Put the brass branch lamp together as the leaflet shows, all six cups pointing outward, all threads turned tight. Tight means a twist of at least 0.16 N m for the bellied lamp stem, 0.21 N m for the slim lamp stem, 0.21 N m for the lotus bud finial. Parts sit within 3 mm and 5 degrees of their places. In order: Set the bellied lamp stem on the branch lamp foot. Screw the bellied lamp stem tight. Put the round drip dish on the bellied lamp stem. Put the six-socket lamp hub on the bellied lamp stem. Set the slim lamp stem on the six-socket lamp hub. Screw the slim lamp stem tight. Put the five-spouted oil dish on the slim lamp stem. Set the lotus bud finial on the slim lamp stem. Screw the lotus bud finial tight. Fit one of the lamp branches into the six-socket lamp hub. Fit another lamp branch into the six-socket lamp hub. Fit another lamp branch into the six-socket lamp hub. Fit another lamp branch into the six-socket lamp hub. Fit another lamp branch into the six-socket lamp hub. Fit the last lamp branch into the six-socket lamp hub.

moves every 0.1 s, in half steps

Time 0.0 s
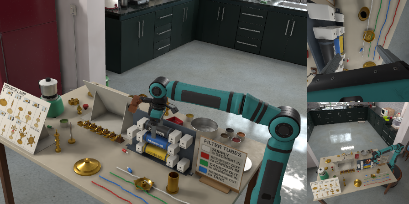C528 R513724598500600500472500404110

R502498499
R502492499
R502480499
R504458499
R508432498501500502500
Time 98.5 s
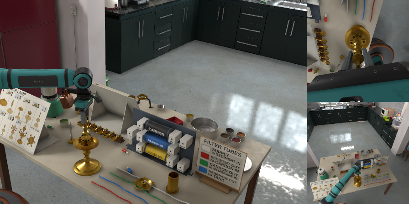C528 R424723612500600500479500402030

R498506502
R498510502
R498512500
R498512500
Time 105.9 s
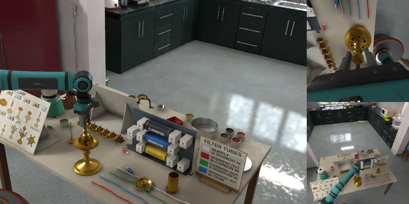C528 R424727612500600501460501408040

hold
R497498499498498501485
hold
hold
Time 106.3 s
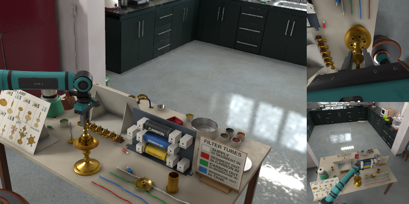C528 R424727612500600500463500407030

R497498499499500498500
R498498501499524498494
R498498501500568500500
R498498501500612500500
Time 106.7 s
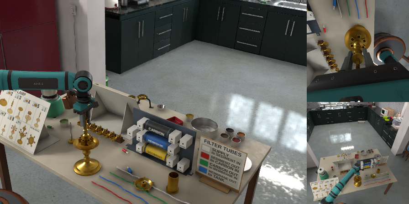C528 R424727612500600500446500416030

R497498499500638500500
R497498500500646500500
R497498500500650500500
R497496501500650500500
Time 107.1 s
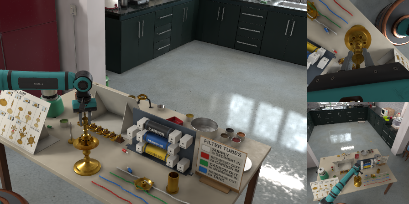C528 R424727612500600500402500481030

R497496501500650500500
R498496500500650500500
R498496500500652500500
R498496501502652499500
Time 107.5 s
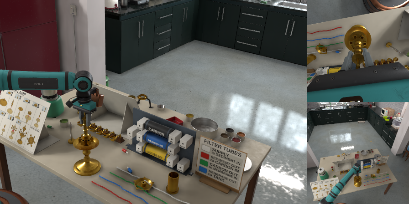C528 R424727612500600500419500559030

R498496501502652499500
R497496500501650499500
R497496500500650500500
R497496501500652500500
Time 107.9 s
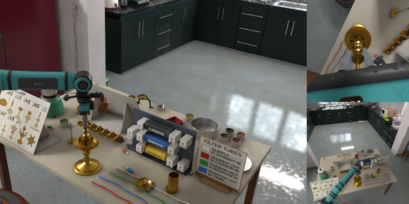C528 R424727612500600500489500599030

R498496500500652500500
R498496500500652500500
R498496500500650500500
R498496501500650500500
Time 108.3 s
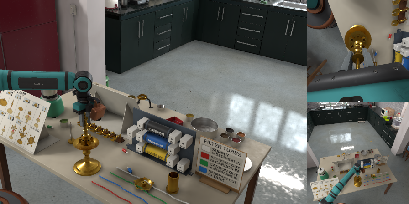C528 R424727612500600500567500575030

R497496500500650500500
R497496500500652500500
R498496499500652500500
R498496499500652500500
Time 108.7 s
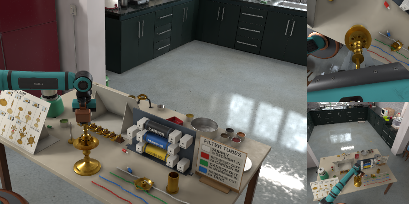C528 R424727612500600500600500501030

R498496500500652500500
R498496500500650500500
R498496501500650500500
R497496499500626500500
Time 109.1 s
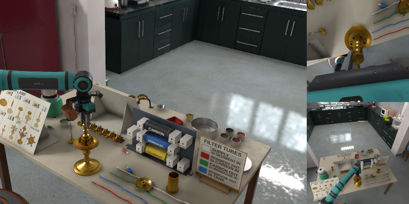C528 R424727612500600500568500427030

R497496500500582500500
hold
R498496499500514500500
hold
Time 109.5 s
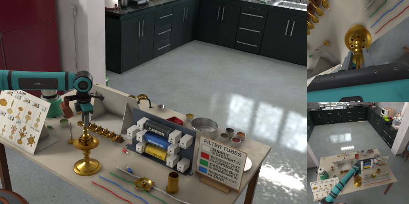C528 R424727612500600500548500412030

hold
hold
R497496501500500500510
hold
hold
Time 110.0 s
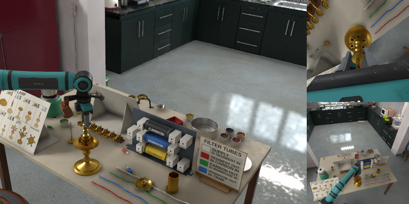C528 R424727612500600500547500412040

hold
R498496499500494500500
R498496499501456498500
R498496499501414498500
R497498501500378500500
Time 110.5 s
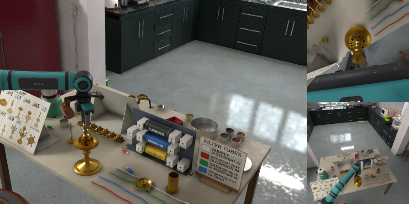C528 R424727612500600500563500422040

R497498500498362499500
R496498501499358498500
R496498500499356498500
R496498499500356500500
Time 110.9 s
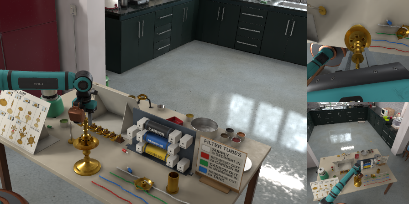C528 R424727612500600500599500487040

R498498500500354500500
R498498500500354500500
R498496499501356498500
R497496501501356498500
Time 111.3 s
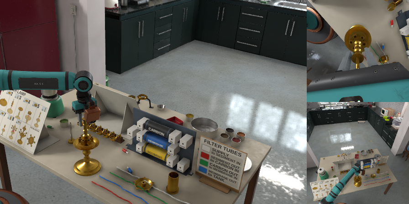C528 R424727612500600500578500562040

R497496500500356500500
R497498500500356500500
R497498499500356500500
R497498499499356498500
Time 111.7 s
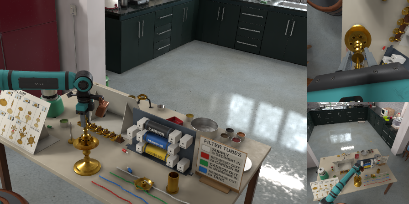C528 R424727612500600500511500599040

R496498500500354498500
R496498502500354500500
R498498501500354500500
R497498501500356500500
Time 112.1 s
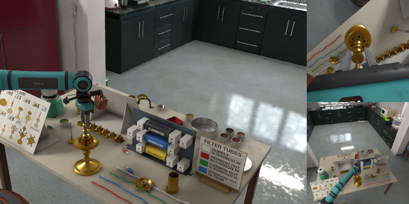C528 R424727612500600500436500577040

R498496499500356500500
R497496500500356500500
R497496499500356500500
R498498501500356500500
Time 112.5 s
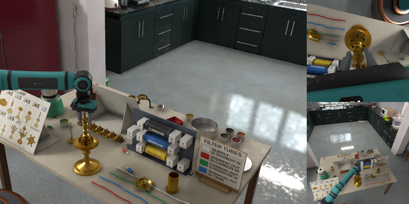C528 R424727612501600500400501508040

R498498500500356500500
R498498500500356502500
R498498499499354502500
R497498501500354500500
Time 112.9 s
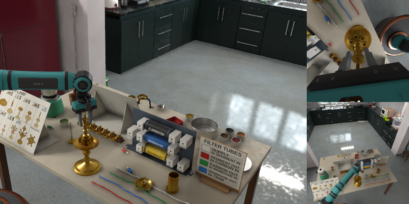C528 R424727612500600500425500434040

R497498500500362500500
R496496501500400500500
hold
hold
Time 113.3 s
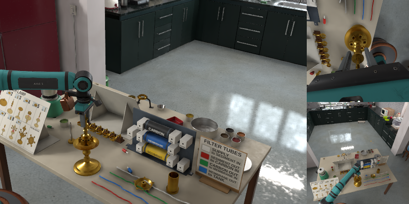C528 R424727612500600500477500403040

R498498500500494500485
hold
hold
hold
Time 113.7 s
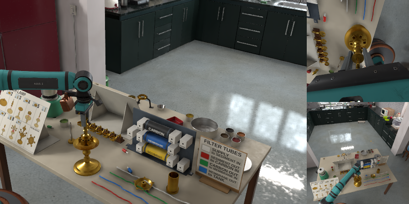C528 R424727612500600500479500402030

R498498500500506498500
R498498500500544498494
R498498500500586500500
R498498499500622500500
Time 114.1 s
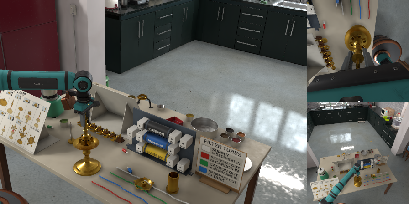C528 R424727612500600500454500411030

R497498499500638500500
R497498499500642500500
R497498500500644500500
R497498500500644500500
